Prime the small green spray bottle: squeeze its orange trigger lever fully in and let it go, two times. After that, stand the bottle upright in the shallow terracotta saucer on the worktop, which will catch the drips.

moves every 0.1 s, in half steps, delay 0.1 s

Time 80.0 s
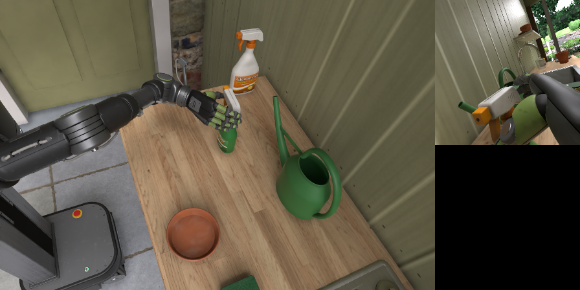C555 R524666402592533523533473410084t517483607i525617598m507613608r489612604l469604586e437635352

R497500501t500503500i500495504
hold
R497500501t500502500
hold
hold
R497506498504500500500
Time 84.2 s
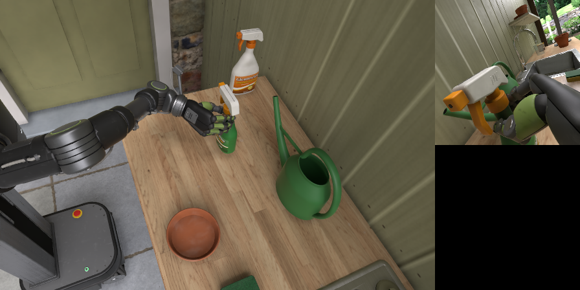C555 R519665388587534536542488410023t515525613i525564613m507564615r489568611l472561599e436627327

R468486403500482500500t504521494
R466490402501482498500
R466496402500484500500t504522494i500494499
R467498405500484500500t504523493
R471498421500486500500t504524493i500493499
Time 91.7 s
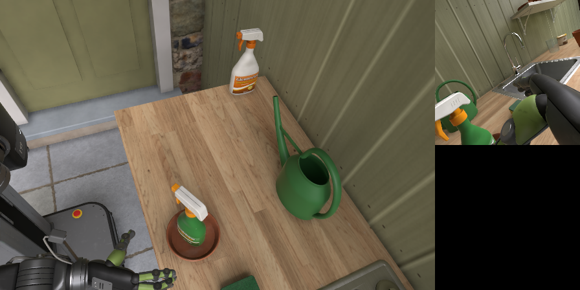C555 R478667295564535568575489435084t516483607i525615602m507617604r489617601l467611580e352662278

Ri500503497
Ri501502497
Ri501502497
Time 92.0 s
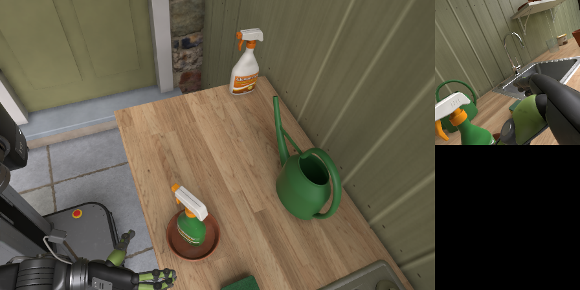C555 R478667295564535568575489435084t516483607i525615602m507617604r489617601l467611580e352662278

Ri501502497
Ri500503497
Ri500503497
Ri500503497
Ri500502497
Ri500502497
Ri500502497
Ri500503497
Ri500503497
Ri500503497
Ri500502497
Ri500502497
Ri501502497
Ri501503497
Ri501503497
Ri500503497
Ri500502497
Ri500502497
Ri500502497
Ri500503497
Ri500503497
Ri500503497
Ri500502497
Ri500502497
Ri500502497
Ri500503497
Ri501503497
Ri501503497
Ri501502497
Ri500502497
Ri500502497
Ri500503497
Ri500503497
Ri500503497
Ri500502497
Ri500502497
Ri500502497
Ri500503497
Ri500503497
Ri500503497
Ri501502497
Ri501502497
Ri501502497
Ri500503497
Ri500503497
Ri500503497
Ri500502497
Ri500502497
Ri500502497
Ri500503497
Ri500503497
Ri500503497
Ri500502497
Ri500502497
Ri501502497
Ri501503497
Ri501503497
Ri500503497
Ri500502497
Ri500502497
Ri500502497
Ri500503497
Ri500503497
Ri500503497
Ri500502497
Ri500502497
Ri500502497
Ri500503497
Ri501503497
Ri501503497
Ri501502497
Ri500502497
Ri500502497
Ri500503497
Ri500503497
Ri500503497
Ri500502497
Ri500502497
Ri500502497
Ri500503497
Ri500503497
Ri500503497
Ri501502497
Ri501502497
Ri501502497
Ri500503497
Ri500503497
Ri500503497
Ri500502497
Ri500502497
Ri500502497
Ri500503497
Ri500503497
Ri500503497
Ri500502497
Ri500502497
Ri501502497
Ri501503497
Ri501503497
Ri500503497
Ri500502497
Ri500502497
Ri500502497
Ri500503497
Ri500503497
Ri500503497
Ri500502497
Ri500502497
Ri500502497
Ri500503497
Ri501503497
Ri501503497
Ri501502497
Ri500502497
Ri500502497
Ri500503497
Ri500503497
Ri500503497
Ri500502497
Ri500502497
Ri500502497
Ri500503497
Ri500503497
Ri501503497
Ri501502497
Ri500502497
Ri500502497
Ri500503497
Ri500503497
Ri500503497
Ri500502497
Ri500502497
Ri501502497
Ri501503497
Ri500503497
Ri500503497
Ri500502497
Ri500502497
Ri500502497
Ri500503497
Ri500503497
Ri501503497
Ri501502497
Ri501502497
Ri500502497
Ri500503497
Ri500503497
Ri500503497
Ri500502497
Ri500502497
Ri500502497
Ri500503497
Ri500503497
done
